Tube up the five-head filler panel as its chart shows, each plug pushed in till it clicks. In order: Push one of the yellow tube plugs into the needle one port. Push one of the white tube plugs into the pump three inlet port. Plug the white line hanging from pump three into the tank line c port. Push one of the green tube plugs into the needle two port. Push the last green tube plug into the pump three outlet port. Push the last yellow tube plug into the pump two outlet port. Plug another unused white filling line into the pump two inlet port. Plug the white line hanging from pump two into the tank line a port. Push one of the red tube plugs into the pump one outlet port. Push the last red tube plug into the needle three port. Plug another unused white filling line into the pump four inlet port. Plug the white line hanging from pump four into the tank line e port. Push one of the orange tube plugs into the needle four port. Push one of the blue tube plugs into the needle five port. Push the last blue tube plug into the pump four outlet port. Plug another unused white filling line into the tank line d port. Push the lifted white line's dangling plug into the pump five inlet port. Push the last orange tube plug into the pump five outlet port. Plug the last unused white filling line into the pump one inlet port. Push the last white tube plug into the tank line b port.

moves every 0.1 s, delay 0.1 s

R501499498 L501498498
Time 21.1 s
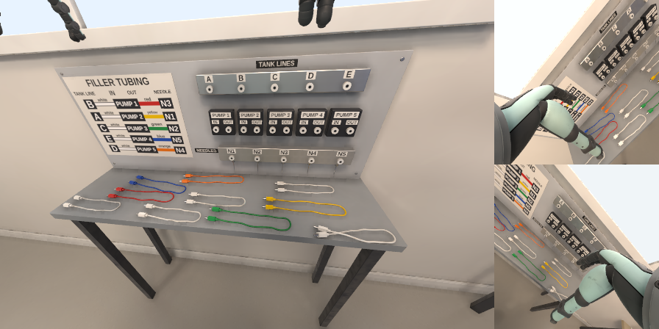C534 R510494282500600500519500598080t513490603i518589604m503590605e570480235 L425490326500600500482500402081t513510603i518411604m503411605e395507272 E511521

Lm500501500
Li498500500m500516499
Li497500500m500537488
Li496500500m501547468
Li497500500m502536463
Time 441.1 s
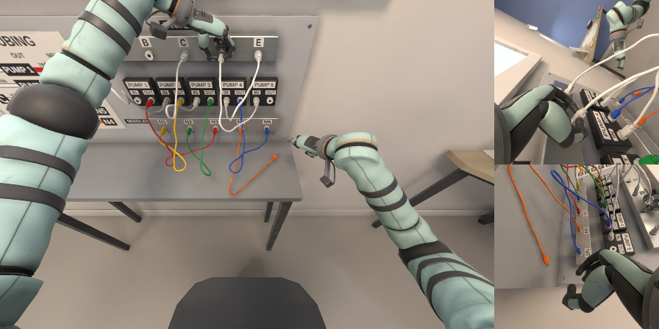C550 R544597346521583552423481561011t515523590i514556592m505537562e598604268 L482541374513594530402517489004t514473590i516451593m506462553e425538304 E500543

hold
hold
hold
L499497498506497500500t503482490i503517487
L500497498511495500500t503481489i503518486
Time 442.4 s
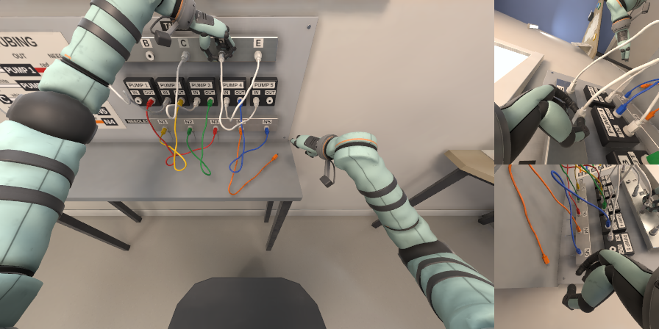C550 R544597347521583552423481561011t515523590i514556592m505537562e598604269 L482541377512591540403518487004t516473591i516451592m506462553e422541305 E500543

L497499505
L497498506
hold
hold
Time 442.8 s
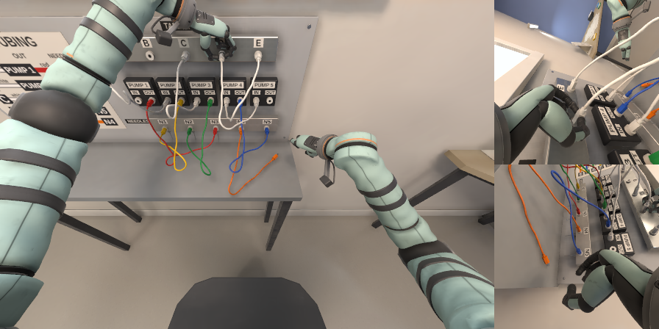C550 R544597347521583552423481561011t515523590i514556592m505537562e598604269 L482541378512591540403518487005t516474591i516451592m506462553e423540305 E500543

hold
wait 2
L497498500t501483491i503515490
L497498497t500486492i502513491
L497498497t500488494i502512493
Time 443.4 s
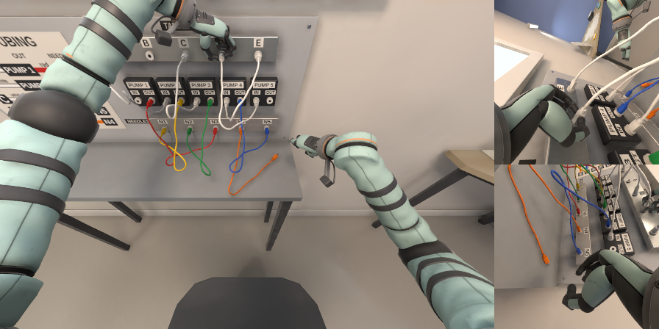C550 R544598346521583552423481561011t515523590i514556592m505537562e598604269 L482541377511591540403518487005t515474591i515451592m506462553e422541304 E500543

Lt500491496i501509495
Lt500497499i500503499
L498498499t501500500i500499500
L498498500t501502500
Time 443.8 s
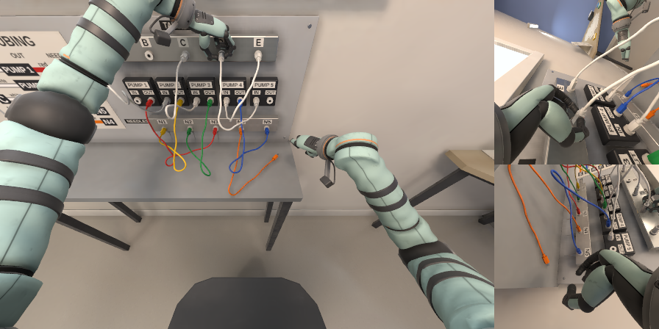C550 R544597346521583552423481561011t515523590i514556592m505537562e598604268 L482541377511591540403518486005t515474591i515450593m506462553e422541304 E500543

Lt501502500i500498499
Lt500503500i500498499
Lt499505500i499494499m500501501
Lt499503500i499494500m500501504
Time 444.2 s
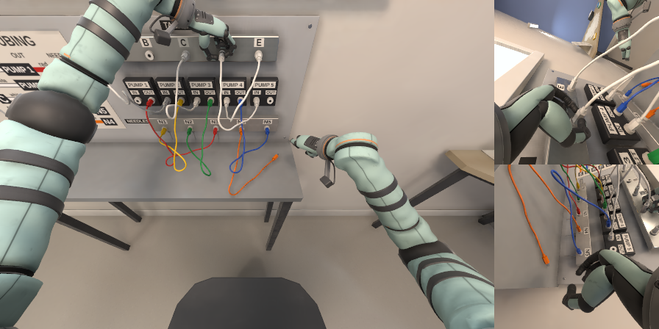C550 R544598346521583552423481561011t515523590i514556592m505537562e598604268 L482541377511591540403518486010t516477591i515447592m506462553e422540304 E500543

Lm500500505
L499497496m500500505
L498492489m500500505
L496487480t500497499i501503499m500501505
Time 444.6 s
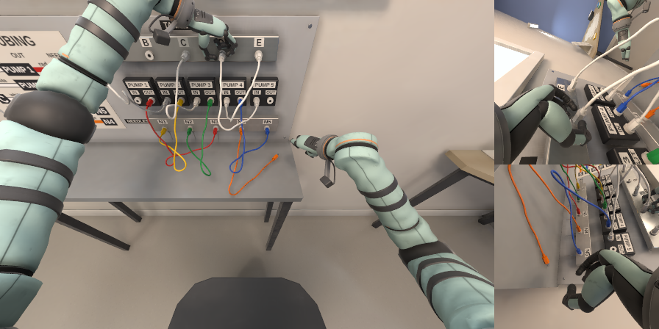C550 R544597346521583552423481561011t515523590i514556592m505537562e598604268 L481539375511591540403518486013t515479591i514443592m506463559e420540304 E500543

L490482469t500494500i501506500
L483479461501499501500
L473479458501498501500t500497500i500505500
L463483459501498502500i500504500
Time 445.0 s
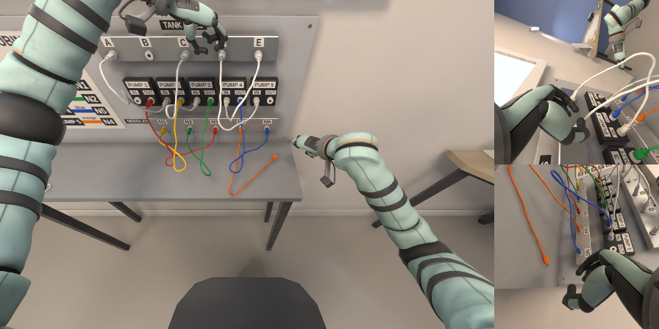C550 R544597346521583552423481561011t515523590i514556592m505537562e598604268 L474532360510590542403518485005t515473591i515449592m506463562e407539298 E500543

L455488466502497503500t500499500
L449493474502496503500t500498500
L445497480502496503500t500497500
L443498483502495504500t500500499i501502499
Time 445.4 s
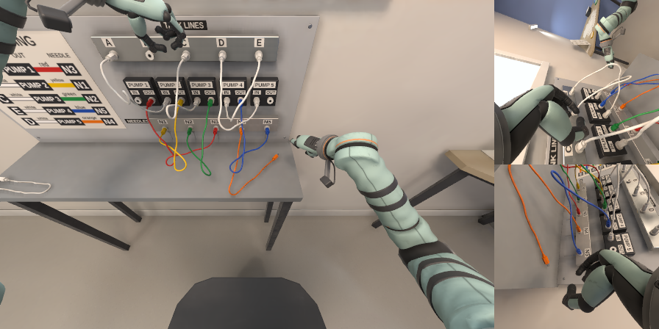C550 R544597346521583552423481561011t515523590i514556592m505537562e599604268 L453529348503588547403515480002t515472591i515451592m506463562e389538286 E500543

L443499485503495504500t500497498i501504498m500500498
R500501500 L443501486503495504500t500500499i500501500m499500500
R496512505 L443502486503495505500t500497499i500502499m500500499
R491526512 L444504486503494505500t500499501i500498501m500500501
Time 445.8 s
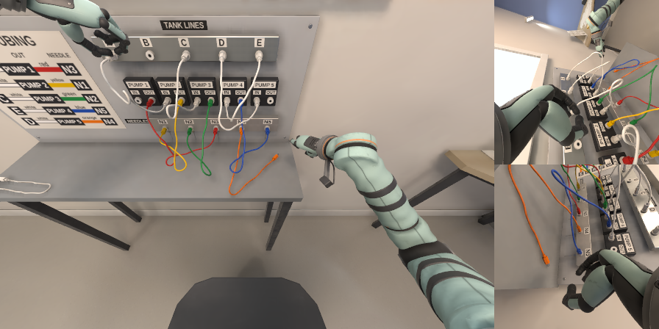C550 R544600347521583552423481561011t515522590i514556592m505537562e598605268 L428529343494585552404510473000t515470590i516453591m505463562e376539270 E500543

R485536518 L445507485503494505500i500498501
R479539522 L445511484503494505500
R476533524 L446515482503495505500e484500452
R475524523 L449518480503495505500e488504457
